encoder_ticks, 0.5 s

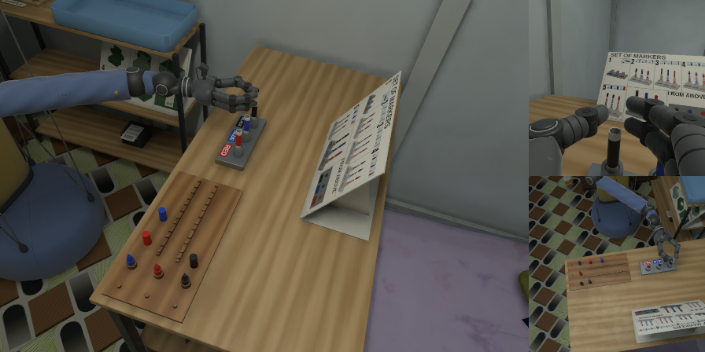R joints 17 -4 -49 72 37 -2 99, 902 205 145, 98 18 2, 18 -98 1, 20, tips 0 -22 176, 15 21 178, -15 21 178. Torso joints 877. Base. Camera 1149 -723 886, -12 64 -76, 96 28 8
2243,2001,1495,2872,2472,2022,3179,20,0,-22,176,15,21,178,-15,21,178,877,0,0,2048

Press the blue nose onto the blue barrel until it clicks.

2206,2032,1513,2972,2533,1943,3137,31,0,-27,176,15,26,178,-15,26,177,876,0,0,2048
